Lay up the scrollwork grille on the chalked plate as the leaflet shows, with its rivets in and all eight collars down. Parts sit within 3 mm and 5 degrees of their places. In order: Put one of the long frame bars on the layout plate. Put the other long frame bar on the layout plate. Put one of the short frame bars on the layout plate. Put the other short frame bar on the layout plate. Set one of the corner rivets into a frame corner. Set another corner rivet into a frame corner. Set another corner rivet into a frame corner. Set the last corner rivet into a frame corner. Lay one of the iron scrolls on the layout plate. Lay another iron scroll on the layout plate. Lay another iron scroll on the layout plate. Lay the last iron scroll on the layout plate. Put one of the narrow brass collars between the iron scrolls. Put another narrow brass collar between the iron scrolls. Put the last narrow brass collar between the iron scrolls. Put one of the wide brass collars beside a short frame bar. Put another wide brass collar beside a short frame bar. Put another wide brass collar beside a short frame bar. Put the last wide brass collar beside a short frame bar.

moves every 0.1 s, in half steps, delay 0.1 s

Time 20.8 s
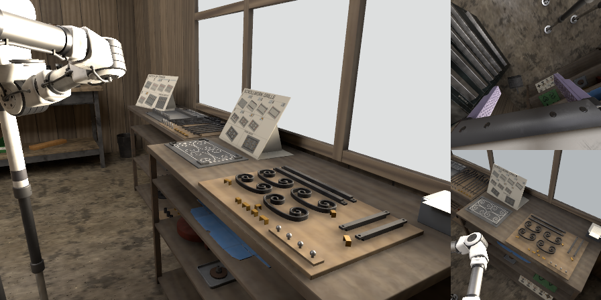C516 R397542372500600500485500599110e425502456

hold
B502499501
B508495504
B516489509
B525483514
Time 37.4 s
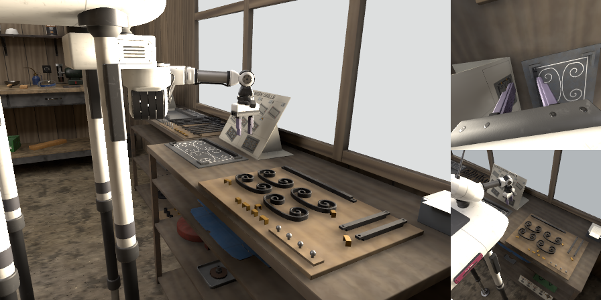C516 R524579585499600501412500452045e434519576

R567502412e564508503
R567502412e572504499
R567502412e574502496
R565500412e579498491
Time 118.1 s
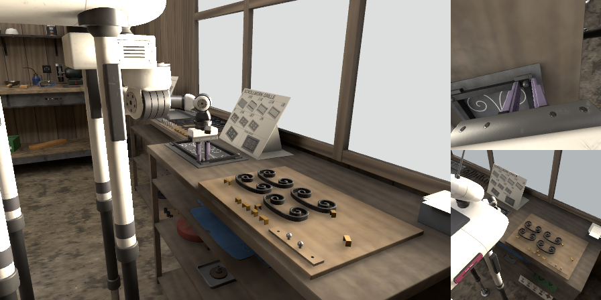C516 R478601566498600500412499452024e388540559

R502476499e501494502
R500454500e501484502
R500434500e496472502
R503412496
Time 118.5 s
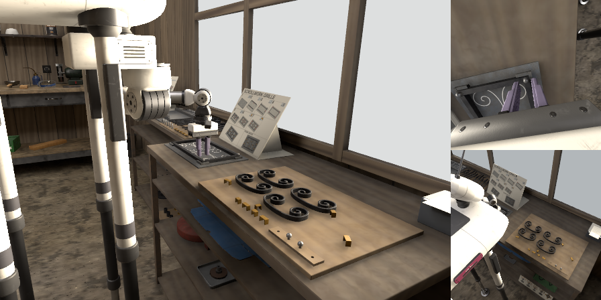C516 R479594566499600500412499452024e389538559

R505400493
R507392487
R511392481
R516396469e516410501
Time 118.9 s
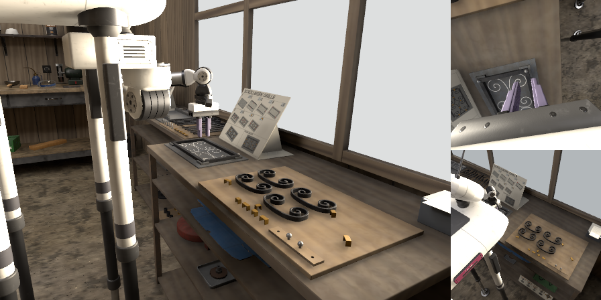C516 R480573563499600500412499452024e390528560

R522404459e521402498
R531426439
R541450423
R546476411
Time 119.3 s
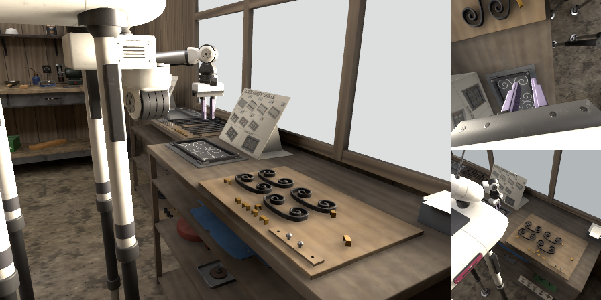C516 R485555553499600501412499452024e395511561

R549494403
R549502398e584476531
R551502397e594474530
R549500398e602470524
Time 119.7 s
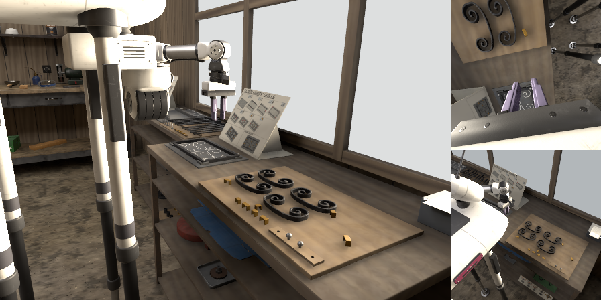C516 R495553532499600501412499452024e410503566

R547500399e614476520
R546502397e629500524
R546502397e636498511
R544502398e641502499
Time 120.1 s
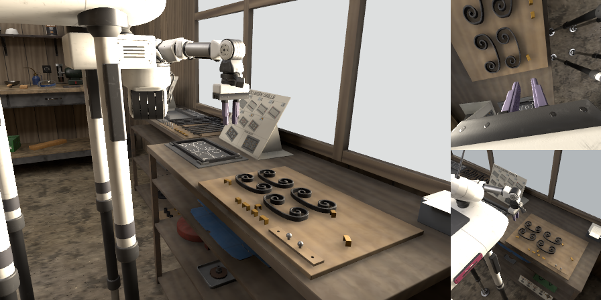C516 R505553511499600501412500452024e434498571

R544500397e647510492
R541500396e646508477
R542500398e643508463
R539500397e636508450
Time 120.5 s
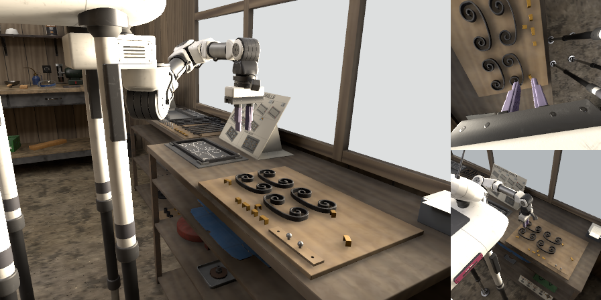C516 R514553489499600501412500452024e465499569

R538500395e624498436
R535502394e621508429
R534500395e610508421
R534502395
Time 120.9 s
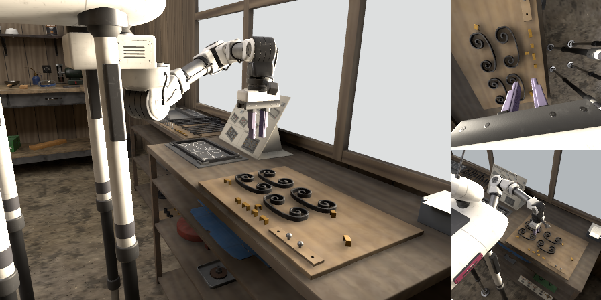C516 R522554467499600501412500452024e493499556

R534500395e587502408
R533500393e586518404
R533502393e573512402
R530508397e559502400
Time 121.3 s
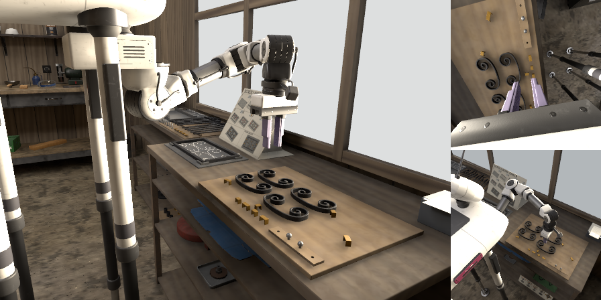C516 R529554445499600501412500452024e512501537

R527520400
R524548416499500498500
R520576434
R513594455
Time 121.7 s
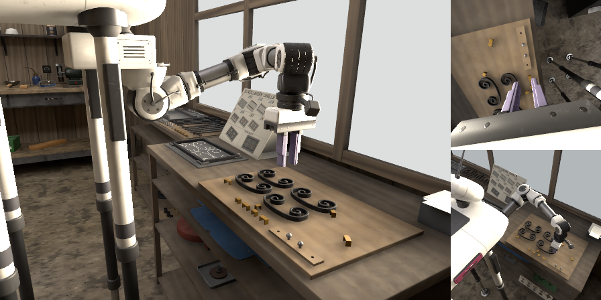C516 R534561425500600501412500452024e524502517

R509602470499500498500
R505602484
R503594492
R501578497
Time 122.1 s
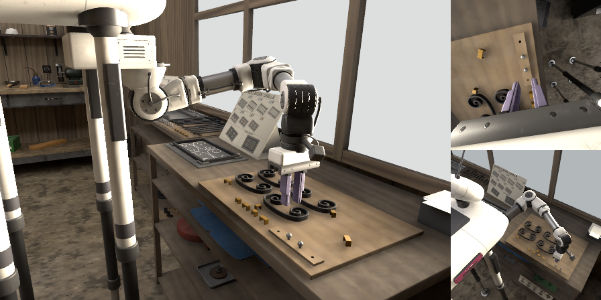C516 R536581419500600501412501452024e529512509

R499560498
R500538500
R500522500
R500510500
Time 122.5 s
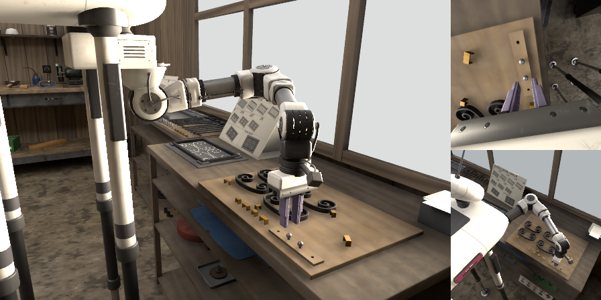C516 R536593419500600501412501452024e530518508

R500504500
hold
hold
R500500500
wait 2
R500512500502500499500
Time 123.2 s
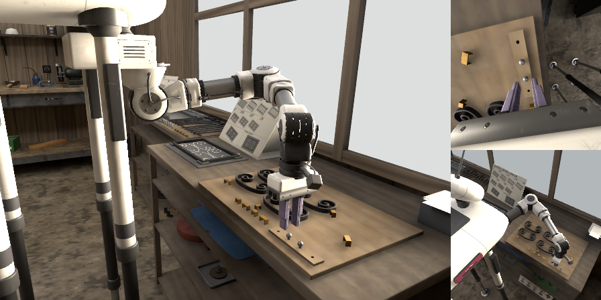C516 R536594419501600501412501452024e530519508

R500524500
R500528500
R500524500497500499500
R500516500
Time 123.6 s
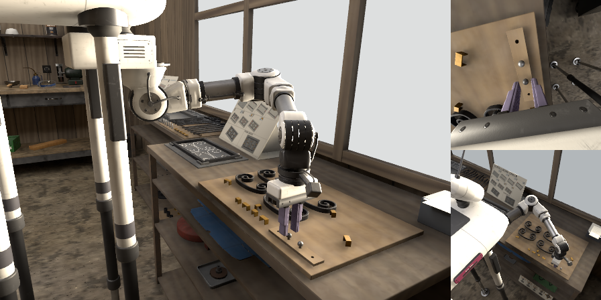C516 R536598419501600501412501452024e531520507

R500512500
R500510500
hold
R500502500
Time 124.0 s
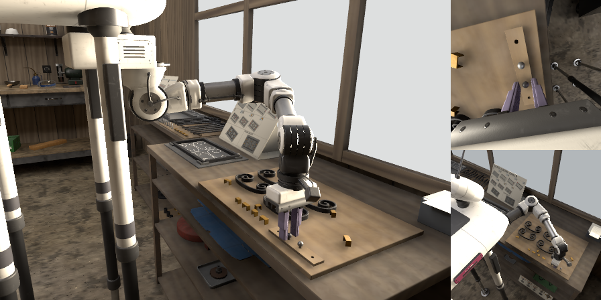C516 R536601419501600500412501452024e531522508

hold
hold
R500500500500500500476
hold
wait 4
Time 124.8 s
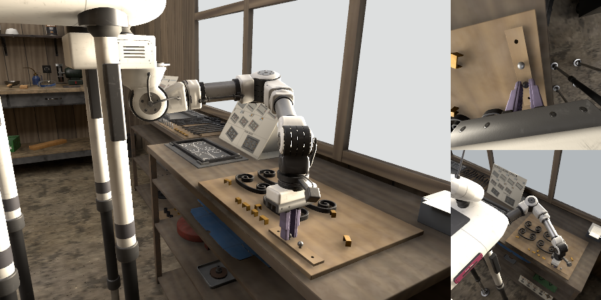C516 R536601419501600500412501452012e531522508

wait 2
R500492500
R500482500
R500470500
R500462500
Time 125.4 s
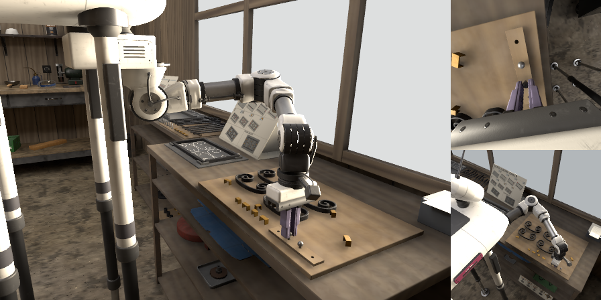C516 R537599419501600500412501452012e531521508

R500468500
R500480500
R499490498
hold
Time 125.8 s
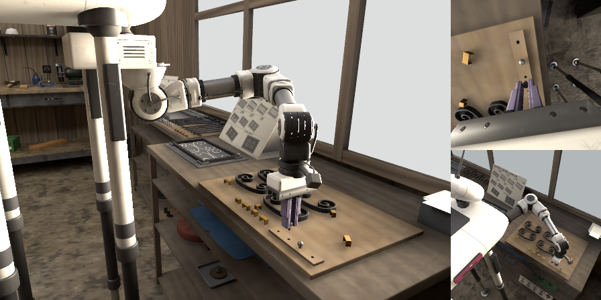C516 R536593419501600500412501452012e530518508

R500498500
hold
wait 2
B498503500
B492510500
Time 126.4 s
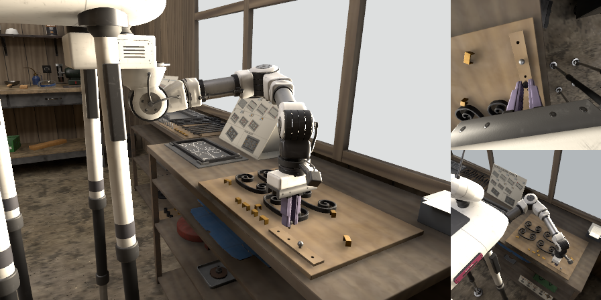C516 R536592419501600500412501452012e530518508

B484520499
B477528499
B474532499
B475531499
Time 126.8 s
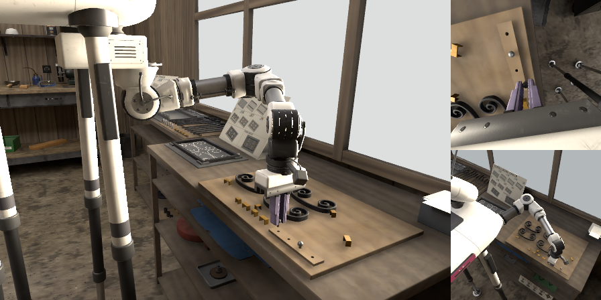C516 R528592422501600500412501452012e522518511

B480525499
B488515500
hold
hold
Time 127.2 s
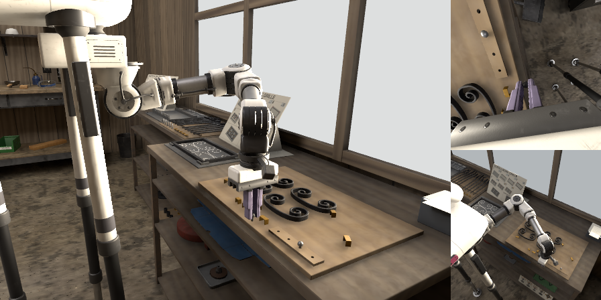C516 R515592427502600500412502452012e509518517

hold
hold
hold
hold
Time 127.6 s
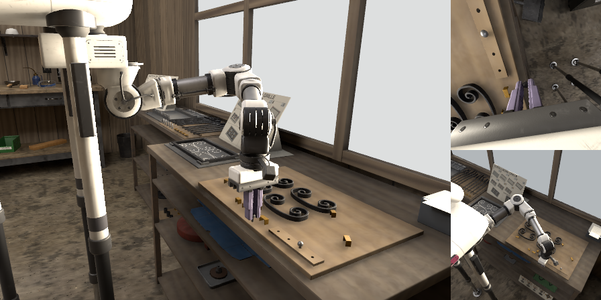C516 R515592427501600500412501452012e509518516

R499494507
R498488517
R493484539
R488488560
